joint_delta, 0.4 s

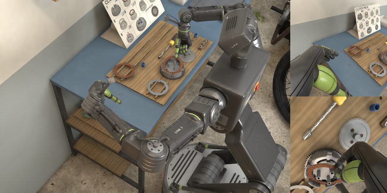R joints 62 63 -67 108 95 -88 128, 393 -222 78, -16 78 -61, -6 -62 -78, 0, tips 15 41 124, 17 54 125, 7 45 62, -10 43 56, -22 42 51. L joints -16 104 19 101 146 -55 -5, 424 305 283, -21 -61 -77, -94 33 -1, 96, tips 15 12 123, 21 -106 124, 4 -106 125, -13 -107 122, -28 -104 102. Torso joints 389. Base. Camera -203 1028 1434, 34 -53 -78, -84 -55 1

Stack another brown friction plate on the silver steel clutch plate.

R533457470526418428585500t500499500i500501499m500500500r500500500l501499500 B500500500
